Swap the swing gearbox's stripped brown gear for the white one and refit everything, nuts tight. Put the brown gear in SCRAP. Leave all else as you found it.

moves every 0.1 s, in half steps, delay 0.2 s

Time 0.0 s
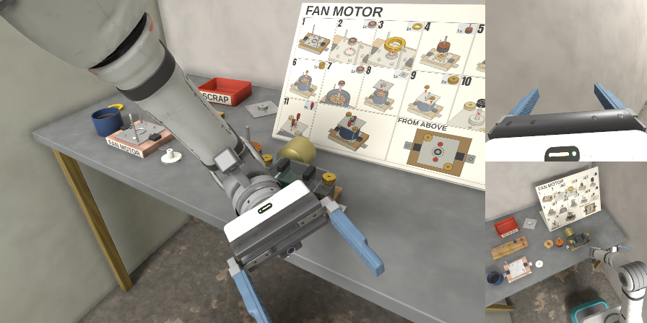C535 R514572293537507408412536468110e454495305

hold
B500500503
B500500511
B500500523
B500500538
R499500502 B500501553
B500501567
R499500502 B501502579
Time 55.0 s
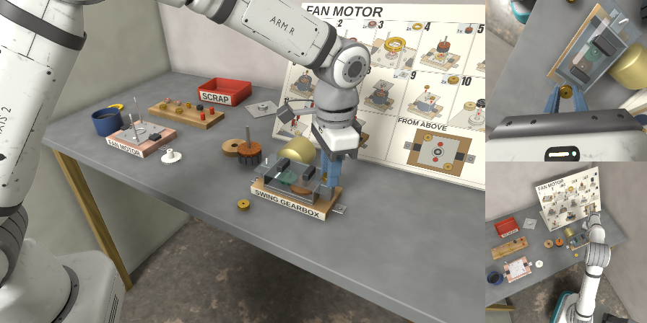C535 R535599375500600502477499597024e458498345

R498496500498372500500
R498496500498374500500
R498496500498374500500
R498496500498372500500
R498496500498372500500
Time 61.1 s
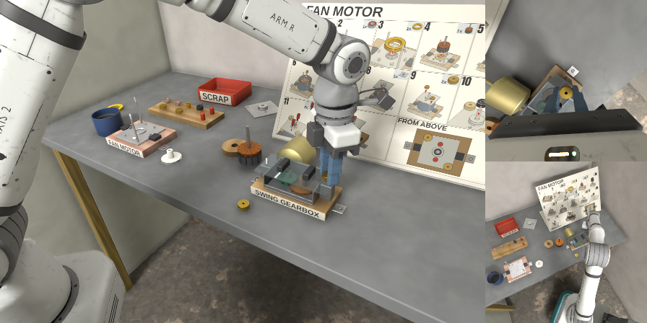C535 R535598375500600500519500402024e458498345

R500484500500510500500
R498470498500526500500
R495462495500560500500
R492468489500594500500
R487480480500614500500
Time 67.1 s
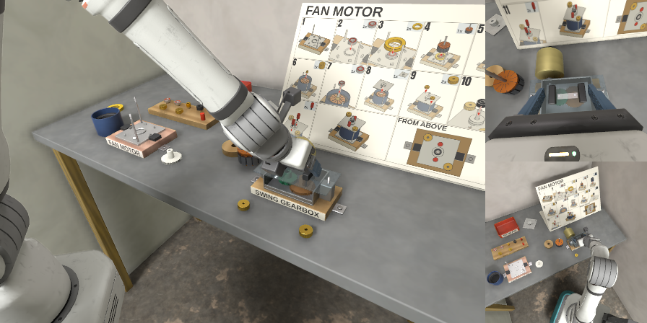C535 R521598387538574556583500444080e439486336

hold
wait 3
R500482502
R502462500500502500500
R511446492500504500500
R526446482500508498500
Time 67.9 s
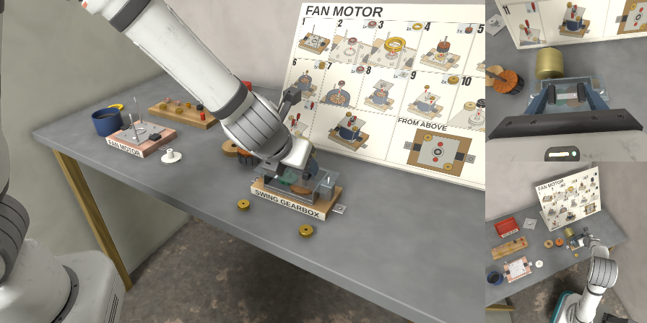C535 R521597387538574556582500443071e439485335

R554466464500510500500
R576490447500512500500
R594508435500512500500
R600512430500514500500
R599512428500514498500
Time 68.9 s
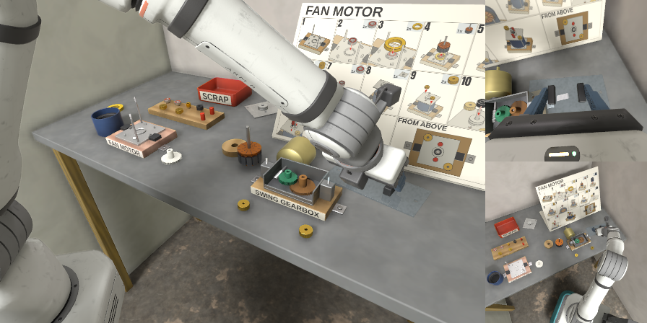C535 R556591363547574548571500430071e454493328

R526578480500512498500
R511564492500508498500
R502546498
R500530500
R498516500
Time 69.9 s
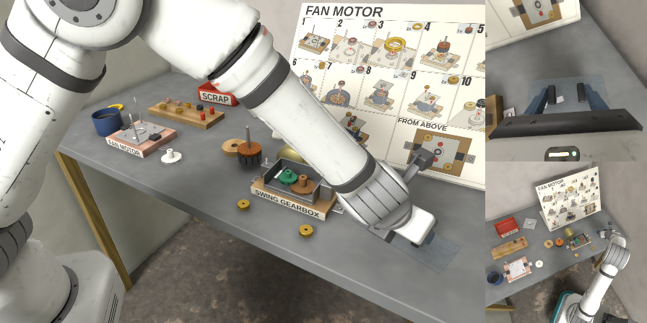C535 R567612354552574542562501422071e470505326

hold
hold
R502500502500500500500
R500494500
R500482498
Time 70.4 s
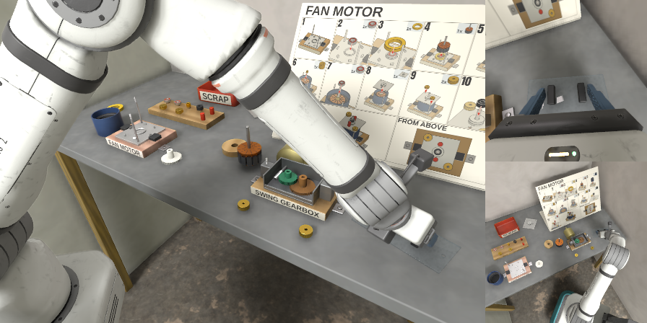C535 R567613355553574542562500422087e470505326

R498464500500500500460
R495436505500496500460
R485418512500492500460
R463418527500488500500
R439432543500486500460
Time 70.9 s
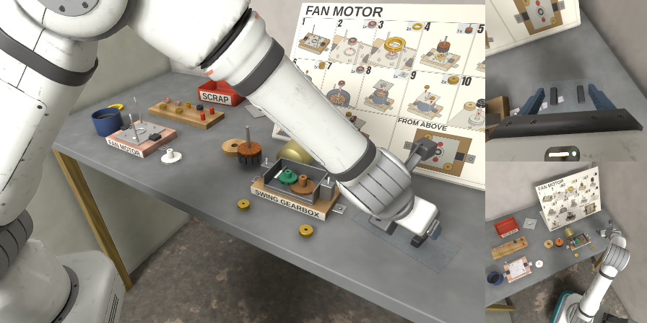C535 R567606355552574543563500422087e466502326

R419456557500486500460
R410478567500486500462
R404492569500486500500
R402496570500486500500
R402496568500488500500
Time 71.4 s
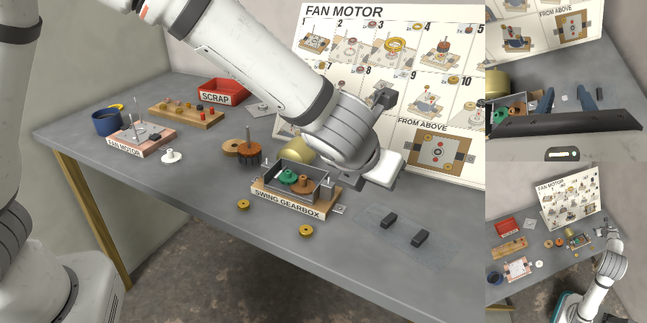C535 R551591366547574548571500430042e451491329

R404496567500488502500
R412498564500488502500
R421502555500488500500
R441514540500490500500
R461526527500492502500
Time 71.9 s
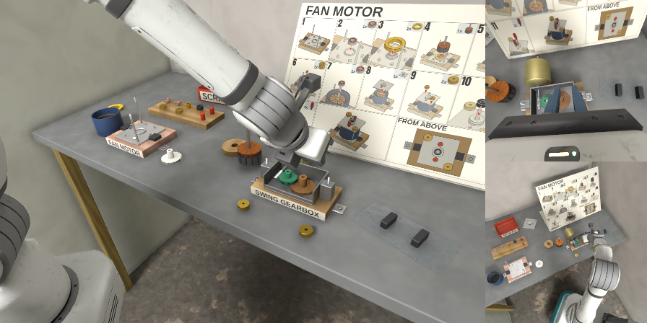C535 R527590383542574553578500438022e436484334

R482544515500494502500
R493554505
R498548500500498500500
R500532500
R498516500
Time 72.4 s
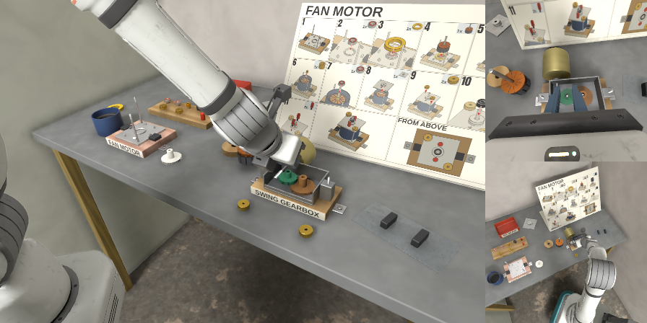C535 R517598389539574555582500443022e437485337

hold
hold
R500500500500500500485
hold
hold
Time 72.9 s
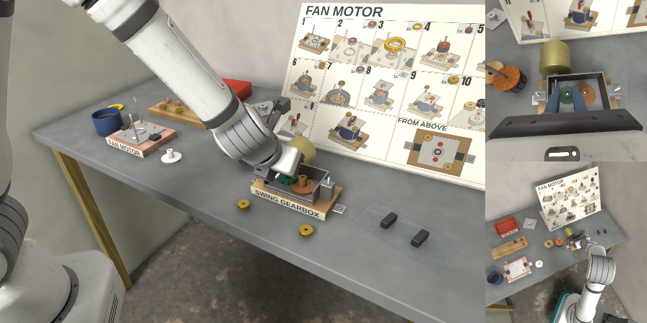C535 R517603389538574555582500443022e441487338

hold
hold
hold
R498480500
R498460500
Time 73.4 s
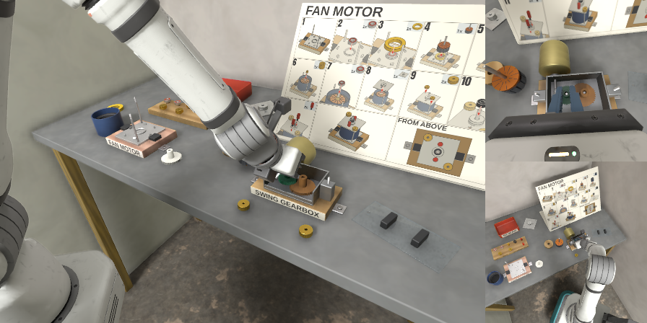C535 R517603389539574555582499443013e441487338

R498438498
R497434492500502500500
R488444473500504500500
R479466448500506500500
R467498424500506500500
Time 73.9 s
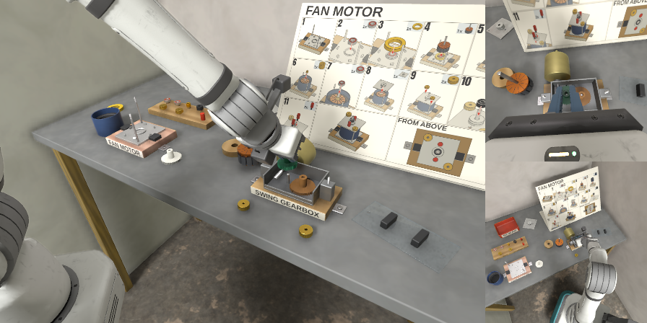C535 R517591388539574555582500442013e433483335

R460526411500506500500
R465558424500506500500
R477578449500508502500
R489580475
R495566491498504500500
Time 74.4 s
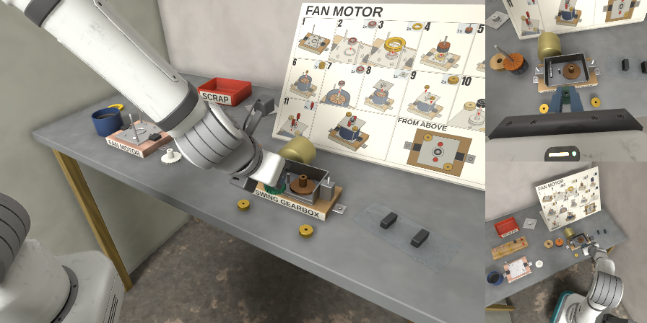C535 R509596370542574553579500438013e426481329

R498546498
R498532502
R500516502
hold
hold
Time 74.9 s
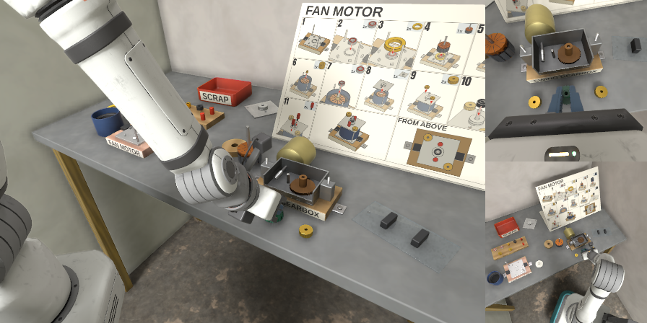C535 R508609368543574551577499436013e438485330

R500502500500500502510
R500502500500500502509
R500502500500500500500
hold
R500498500
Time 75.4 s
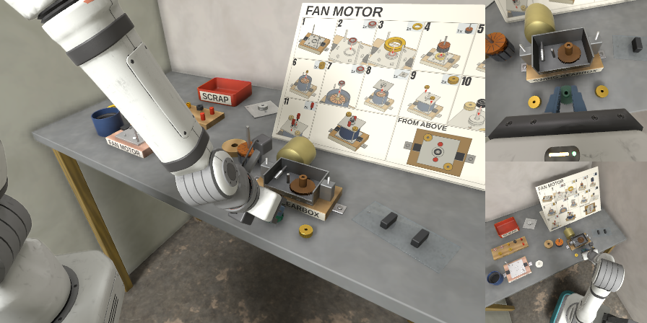C535 R508610368543574552577500436022e439485330

R500486500
R502468502500500500504
R509448507500498500500
R519438518500496500500
R539444537500494500500
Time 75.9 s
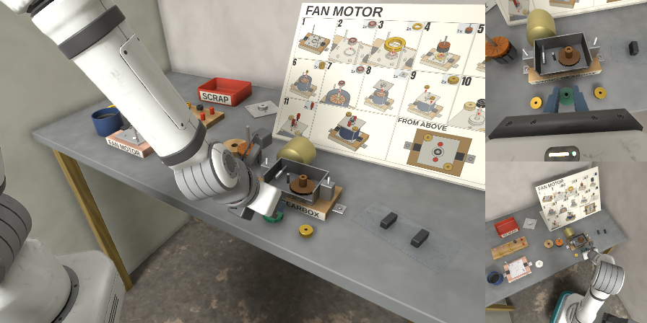C535 R508606368543574552577500436026e436484330

R556456555500492500500
R563470560500494500500
R558482555500494500500
R542502541500494500500
R528524527
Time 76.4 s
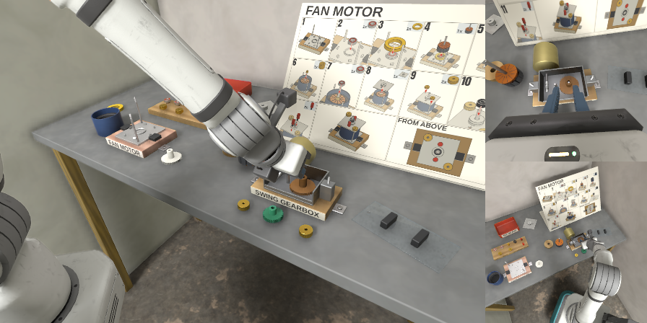C535 R520594379540574554580500440026e433483332

R512540513502496500500
R503544504
R500538500
R500528500
R500516500
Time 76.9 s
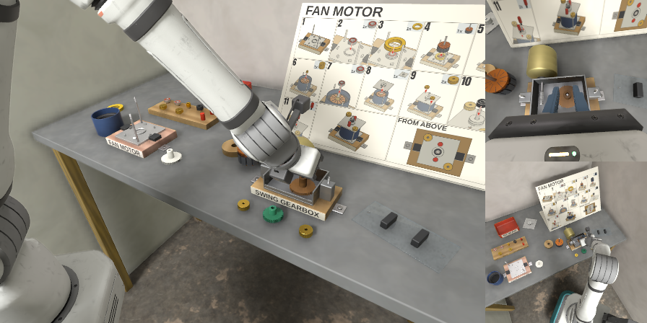C535 R524601384538574556582500443026e443488335

hold
hold
R498500500500500500482
hold
R500498500
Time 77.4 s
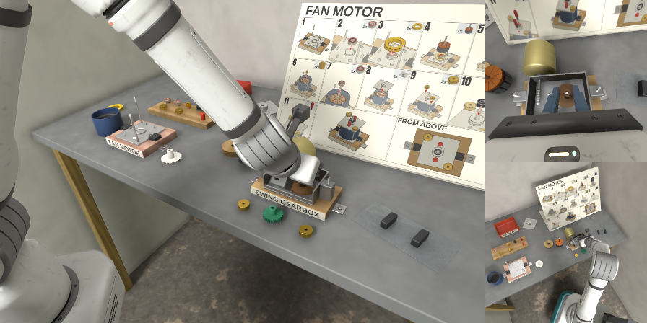C535 R525604384538574556582500443026e446489336

hold
hold
hold
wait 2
R498484500
R498464502
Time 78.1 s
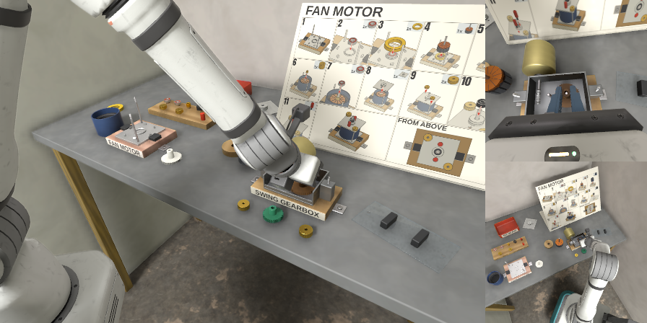C535 R525604384538574555582500443015e446489336

R498440502500498500500
R499426504500496500500
R494410517500492500500
R490402532500488500500
R483410557500484500500
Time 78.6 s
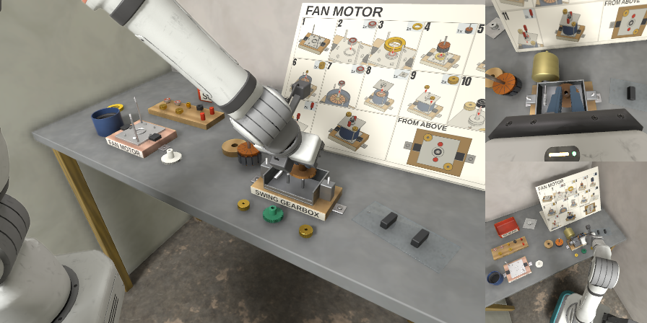C535 R524592385537574556583500445015e439486334

R475430580500482500500
R469460601500484500500
R466480610502486500500
R465492614502486500500
R465498612502486500500
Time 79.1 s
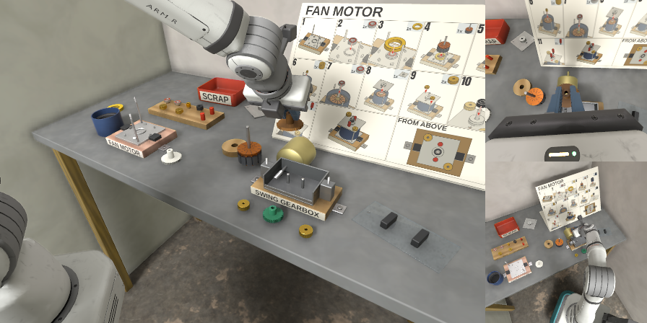C535 R518574403529574560590500456015e429482335

R463500612500486500500
R465500612500488500500
R465500612500488500500
R465500612502486500500
R463500612502486500500
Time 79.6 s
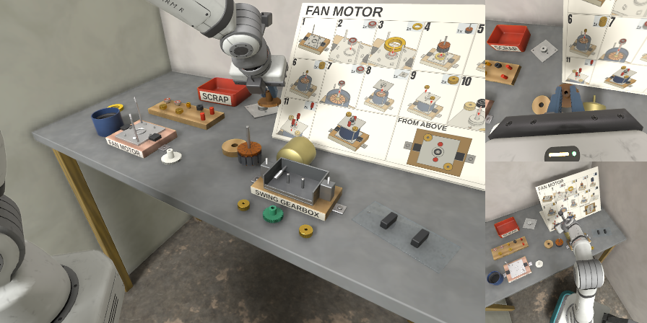C535 R509574432522574563594500467015e431484345

R463498612502486500500
R465498614500486500500
R465500612500488500500
R465500612502488500500
R463500612502486500500
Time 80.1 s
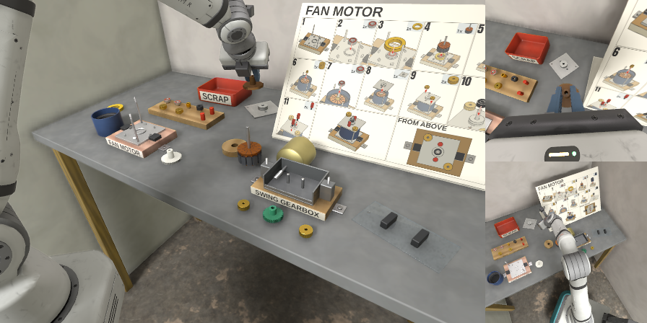C535 R499574461514574565598500479015e434490359

R465500612502486500500
R465500612502488500500
R464498610502488500500
R464498610500488500500
R465500612500486500500
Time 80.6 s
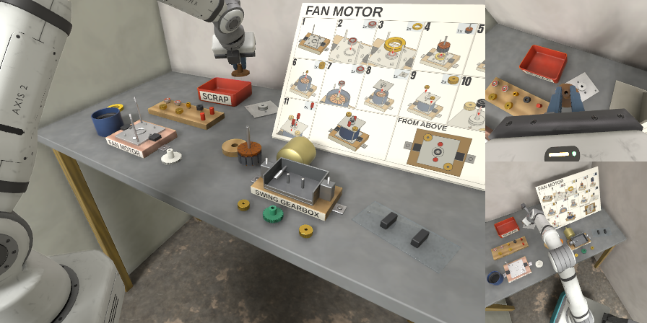C535 R490574489507574567599500490015e437499375

R465502612502486500500
R464508610502486500500
R466516604502486500500
R471530587502488500500
R478542563502488500500
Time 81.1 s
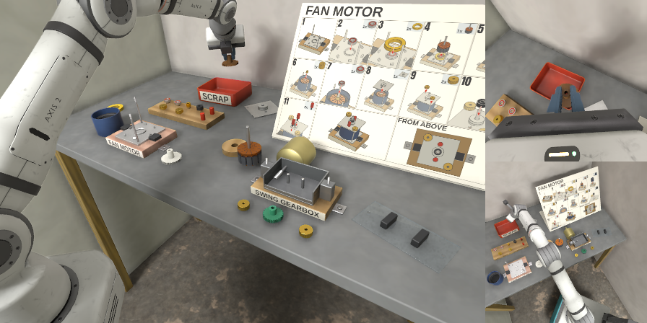C535 R480575517499574567600500502015e439517394

R484560543502488502500
R490572532500488502500
R494568519500490500500
R497546508
R498520498502498500500
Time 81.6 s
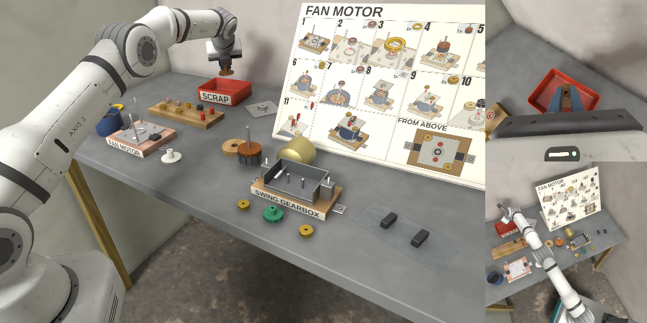C535 R475589531491574566599500513015e441539407

R500506498
hold
hold
R494512499
R488526500
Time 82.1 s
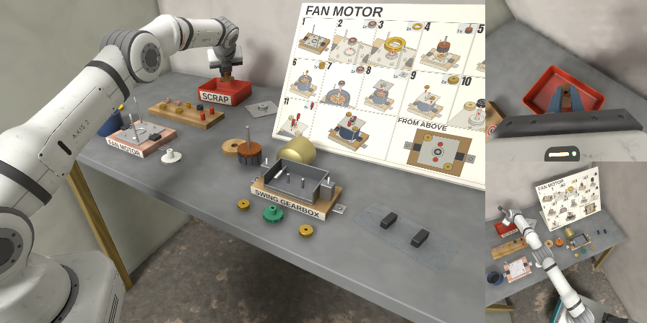C535 R475594531490574567599500515015e442542408

R488540500
R494546501
R498552500
R498552500
R498542498
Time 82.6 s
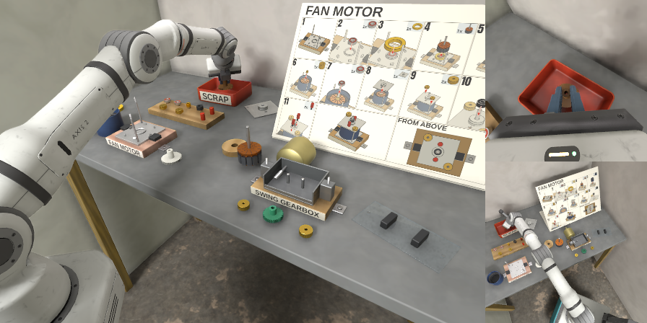C535 R473602531490574567599500514015e441543409

R500528498
R500516498
hold
hold
R500510500498498500511
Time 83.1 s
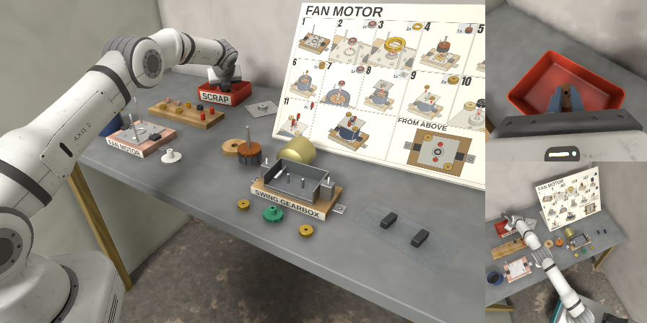C535 R473609531490573567599500514015e441545410

hold
hold
R500500500
R500488498
R500472500
R500448498500502498506
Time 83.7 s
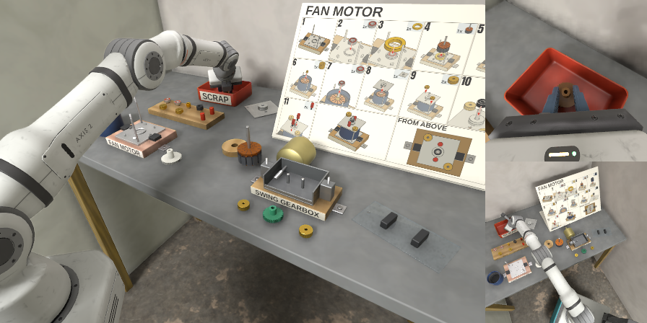C535 R473610531490574567599500515026e442547410

R499420494
R496402484
R492394473
R486400454498500500500
R479410432
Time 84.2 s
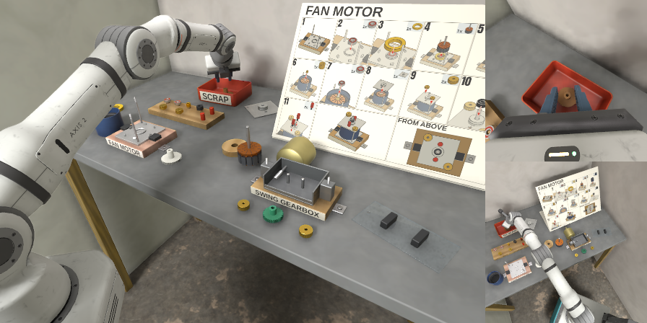C535 R473596530491574567599499514032e440538407

R474430413
R470450399
R467472393498502500500
R465486390
R465496390
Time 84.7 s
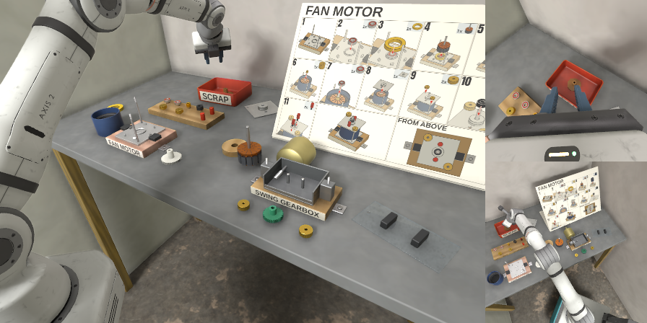C535 R467576512491574567599499514032e434511392

R465500388
R465500388
R465500388
R465500388498500500500
R467500387
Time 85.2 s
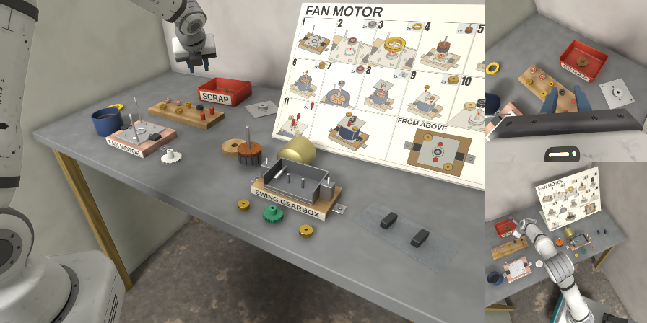C535 R459574484492574566599499513032e425492370

R465502390496500501500
R465504390
R467516391
R468530395
R471550407
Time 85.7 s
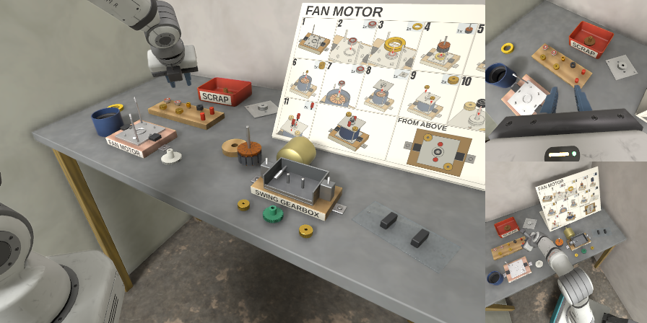C535 R450574455492575566599499512032e415481349

R475570423498502500500
R482586444
R487596463
R493586479498500500500
R497564490
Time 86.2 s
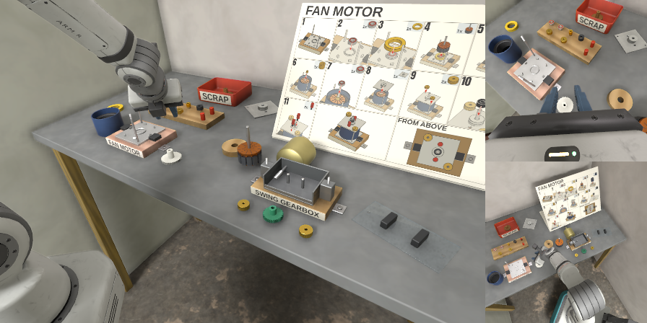C535 R443588433493575565599499511032e411479340

R499536496
R500516498
hold
hold
R496510501
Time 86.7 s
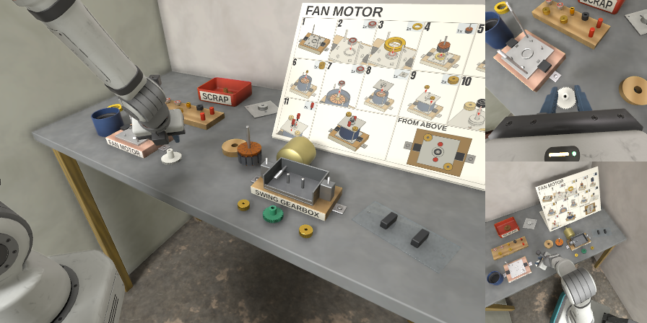C535 R443602430493576565599500511032e417482349

R494522499
R494530497
R498528498
R498526498
R500522500
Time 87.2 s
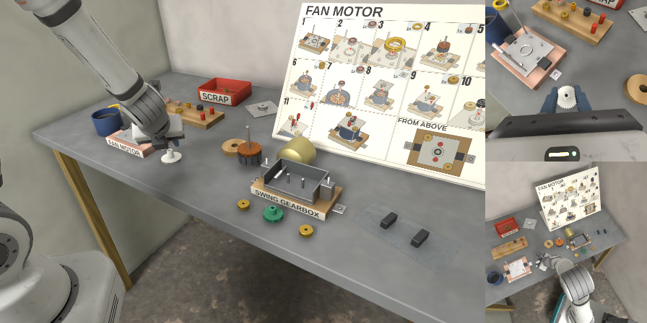C535 R442606430493576565599499511032e419483351

R500514500
R500506500
hold
R500500498500500500476
hold
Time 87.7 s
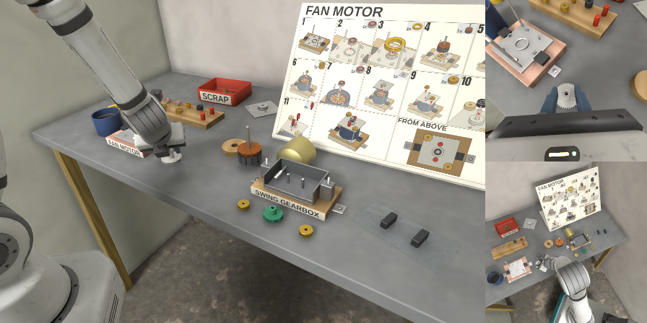C535 R442611430493576565599499511032e422485355

hold
hold
hold
hold
hold
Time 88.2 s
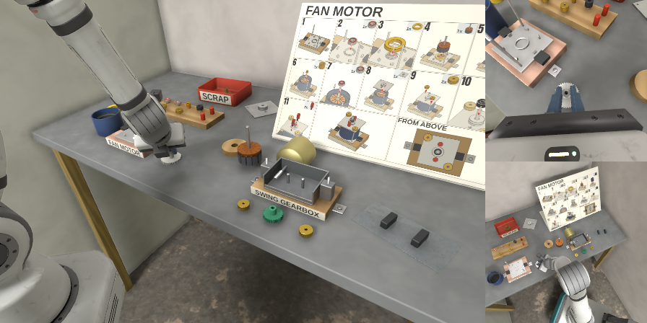C535 R442611430493576565599499511015e422485355

hold
R500482502
R500462502500502500500
R502432500500508500500
R504412499500512500500
R514396496500516500500
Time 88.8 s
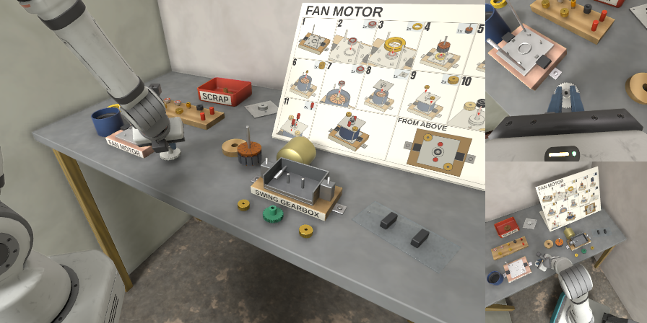C535 R442606430494576565599499510014e420483352

R525392493500518500500
R548400483500522500500
R569416474500522500500
R588444464500522500500
R599466458500520500500
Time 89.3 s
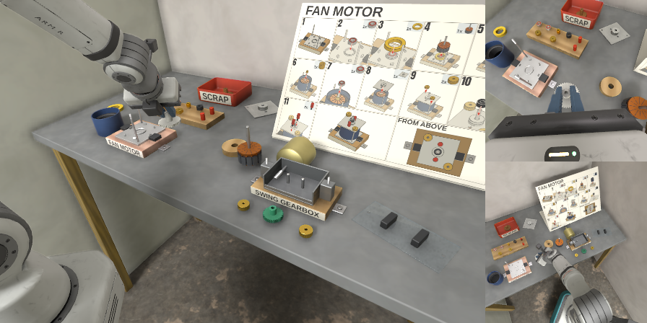C535 R448580428504576565600500495014e406478332

R605484455500518500500
R607496453498518500500
R606502451498518500500
R606502447500516500500
R601502444500516500500
